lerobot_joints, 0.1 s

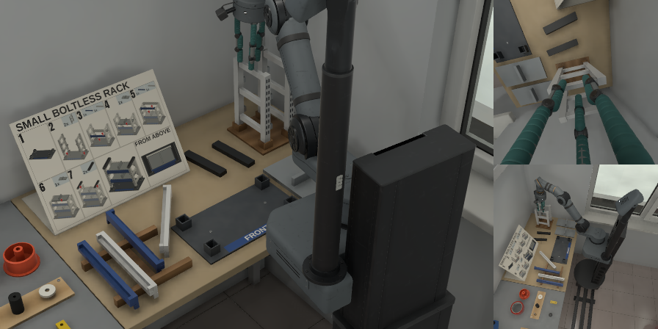R joints 0 13 38 50 -33 108 5, 661 -92 274, 7 1 -100, 79 62 6, 40. Torso joints 760. Base. Camera -937 861 1311, 69 -40 -60, -51 -86 -1
{"j1.pos": 0.1, "j2.pos": 12.7, "j3.pos": 37.7, "j4.pos": 49.8, "j5.pos": -32.8, "j6.pos": 107.8, "j7.pos": 4.7, "grip.pos": 31, "t1.pos": 760.2, "forward.pos": 0.0, "left.pos": 0.0, "turn_left.pos": 0.0}

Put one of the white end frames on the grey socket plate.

{"j1.pos": -1.1, "j2.pos": 14.6, "j3.pos": 38.4, "j4.pos": 52.9, "j5.pos": -30.4, "j6.pos": 102.8, "j7.pos": 6.7, "grip.pos": 31, "t1.pos": 760.2, "forward.pos": 0.0, "left.pos": 0.0, "turn_left.pos": 0.0}
